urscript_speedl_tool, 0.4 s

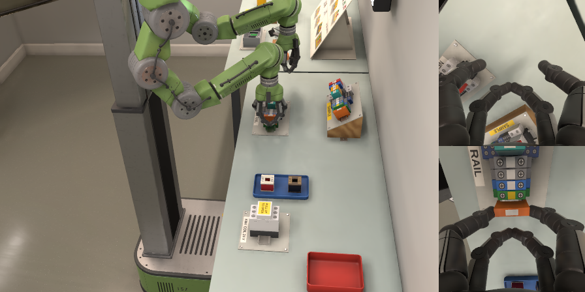R 103 1078 1514, 0 100 0, 99 0 -14, 39, tips 18 -27 146, 18 28 146, -18 4 146, -18 -5 146. L 189 1036 1788, -1 100 -1, 76 1 65, 70, tips 19 43 146, 18 -43 146, -18 -5 146, -18 4 145. Base. Camera 1142, -4 62 79, 100 7 0

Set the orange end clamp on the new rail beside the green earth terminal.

speedl(in_tool([0.014, 0.001, 0.039, 0.00, 0.00, 0.00]), a=5) # right
rq_move(205) # right
set_thumb([0.000, 0.000, 0.000]) # right
set_index([0.000, 0.000, 0.000]) # right
set_middle([0.000, 0.000, 0.000]) # right
set_ring([0.000, 0.000, 0.000]) # right
speedl(in_tool([0.000, 0.000, 0.000, 0.00, 0.00, 0.00]), a=5) # left
rq_move(113) # left
set_thumb([0.000, 0.000, 0.000]) # left
set_index([0.000, 0.000, 0.000]) # left
set_middle([0.000, 0.000, 0.000]) # left
set_ring([0.000, 0.000, 0.000]) # left
set_base([0.000, 0.000, 0.000])
